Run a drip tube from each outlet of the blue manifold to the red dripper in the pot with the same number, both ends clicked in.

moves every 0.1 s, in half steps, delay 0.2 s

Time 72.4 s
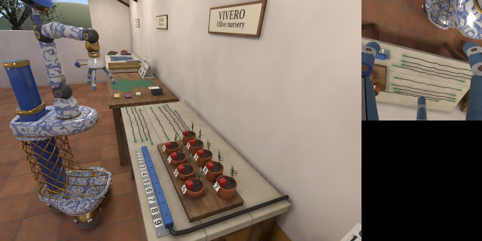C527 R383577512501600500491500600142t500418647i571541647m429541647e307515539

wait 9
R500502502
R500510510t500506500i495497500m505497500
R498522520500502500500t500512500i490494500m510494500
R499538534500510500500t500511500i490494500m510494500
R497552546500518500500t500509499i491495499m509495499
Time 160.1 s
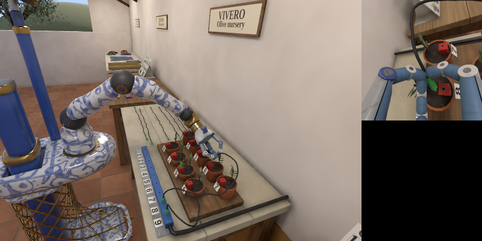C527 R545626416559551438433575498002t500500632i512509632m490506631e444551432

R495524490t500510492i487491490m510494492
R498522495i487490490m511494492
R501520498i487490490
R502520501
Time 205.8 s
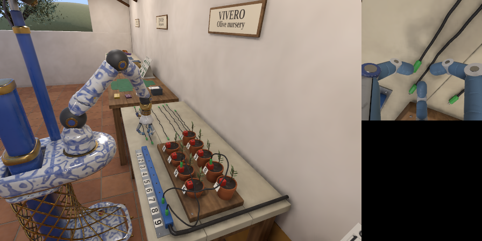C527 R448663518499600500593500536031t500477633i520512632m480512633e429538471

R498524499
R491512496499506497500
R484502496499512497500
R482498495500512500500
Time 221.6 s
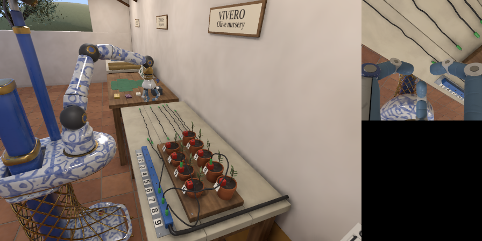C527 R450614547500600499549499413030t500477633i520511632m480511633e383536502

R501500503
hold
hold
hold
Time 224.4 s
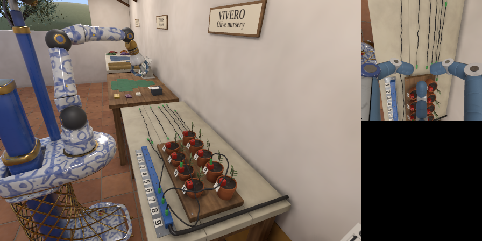C527 R444569539523591534596474504030t500477633i520511632m480511633e369517463

R520524486494432487500e564494456
R523534496491428484500e569500471
R523542507490424481500e573506487
R520548514489424483500e571510504
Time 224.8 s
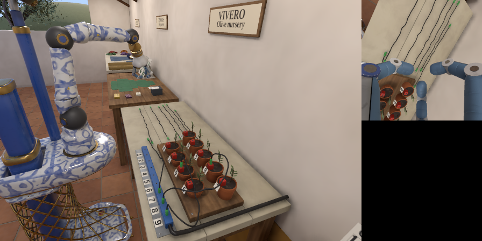C527 R448572535514591540582467547030t500477633i520511632m480511633e383515453

R518556520489422483500e568514519
R514566525487422482500e561518532
R508574529486424482500e555520542
R505578527483426483500e545522551
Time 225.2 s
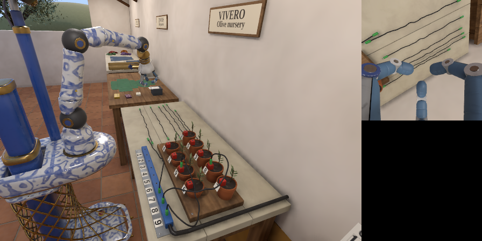C527 R452584539503593537536464586030t500477633i520511632m480511633e398519457

R499580525482428485500e534524556
R495578524483432487500e525524559
R494572521483436487500e516524560
R491568518483440487500e507522556
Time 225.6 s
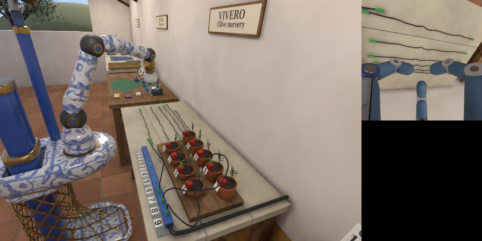C527 R453603545495597522473477594030t500477633i520511632m480511633e407524469

R490560515485446490500e502522552
R491552512486452491500e497520548
R493544508486458491500e493518542
R491534507488466493500e491514535
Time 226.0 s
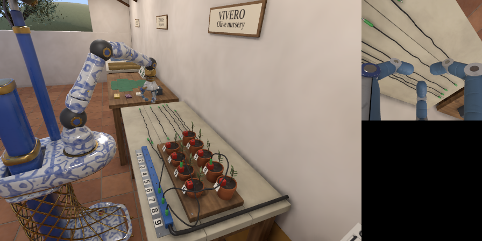C527 R451616548496599510439490578030t500477633i520511632m480511633e408529481

R493526506491474495500e492512527
R497518503495482496500e495508518
R497508501496490499500e496504509
R500502500498496499500
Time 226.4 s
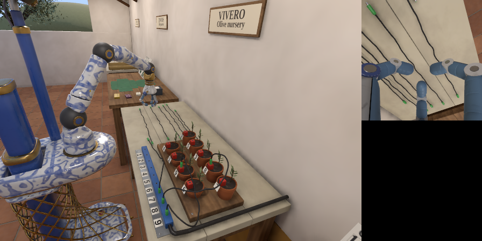C527 R450623549499600501421499561030t500477633i520511632m480511633e407532487

hold
hold
R500506489
R501512475
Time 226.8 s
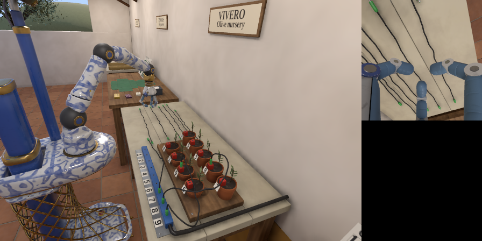C527 R450624549500600500419500559030t500477633i520511632m480511633e407532488

R502520456
R504530439
R506540423
R506548412
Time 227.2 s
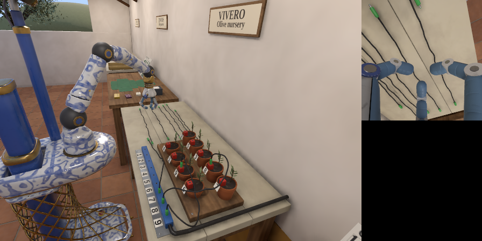C527 R450628542500600500419500559030t500477633i520511632m480511633e406529483

R506556412
R505562420500502500500
R504562439
R502558460
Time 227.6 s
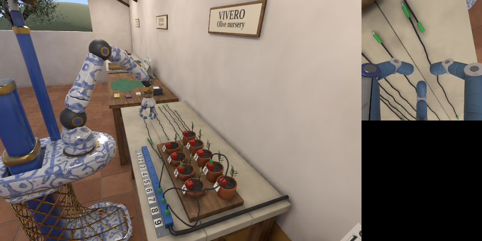C527 R451640523500600500419500559030t500477633i520511632m480511633e408527477

R502546479
R499530491
R499514497
hold
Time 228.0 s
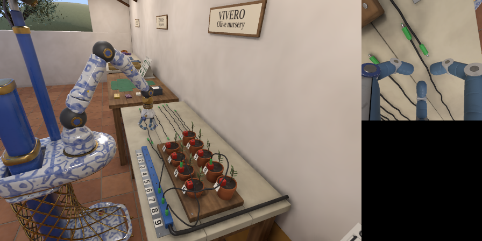C527 R452651516500600500420500559030t500477633i520511632m480511633e412530478

hold
hold
hold
R498512495500504500500
R496526488500510500500
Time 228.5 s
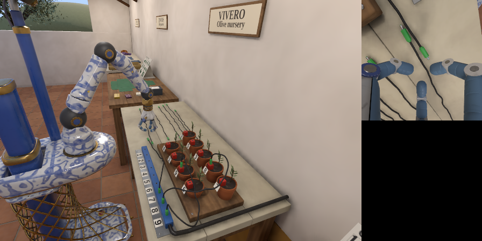C527 R452653516500600500420500559030t500477633i520511632m480511633e412530479

R496538483500514500500
R494546483500516500500
R496542488500512500500
R496536494
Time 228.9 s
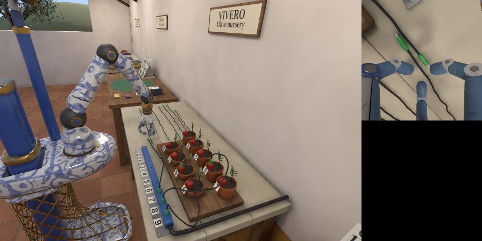C527 R451661512500600500426500567030t500477633i520511632m480511633e415533481

R499530497
R498524499
R496514499
R493506497501496498500
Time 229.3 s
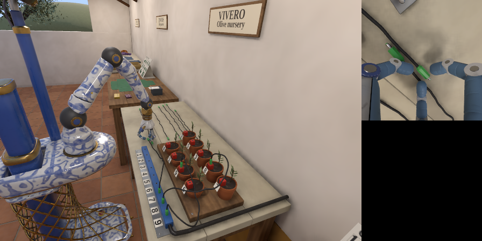C527 R450668512500600500427500569030t500477633i520511632m480511633e418536484

R488506493500490500500
R486508491499484502500
R485508488499480502500
R487506489502480501500
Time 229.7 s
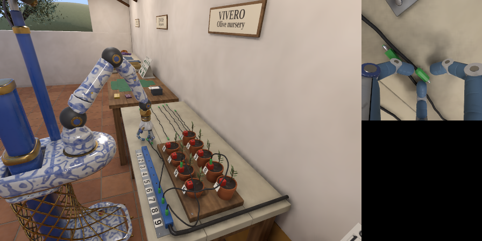C527 R448668511501600500423501563030t500478632i520511632m480511633e418536484

R490506492501486503500
R496506494501492503500t500498502
R499504497
hold
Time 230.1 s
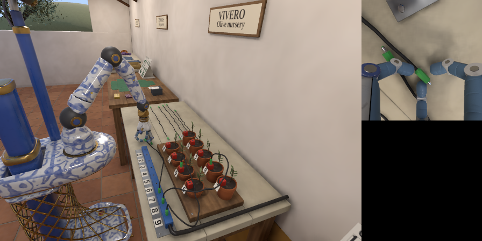C527 R446669509501600500416501555030t500478632i520511632m480511633e417535483

hold
hold
Rt500497503
hold
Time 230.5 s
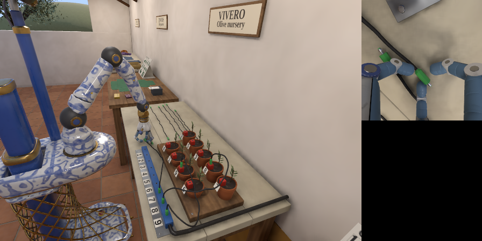C527 R446669509500600500416500555030t500478632i520511632m480511633e418535482

hold
hold
hold
hold
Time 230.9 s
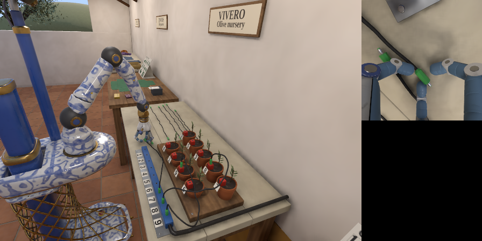C527 R446669509500600500416500555030t500478632i520511632m480511633e418535482

Rt500496503
hold
hold
hold
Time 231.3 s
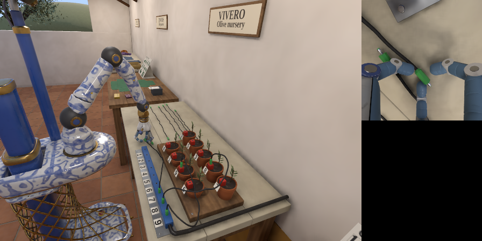C527 R446669509500600500416500555030t500478632i520511632m480511633e418535482

hold
hold
Rt500496503
hold
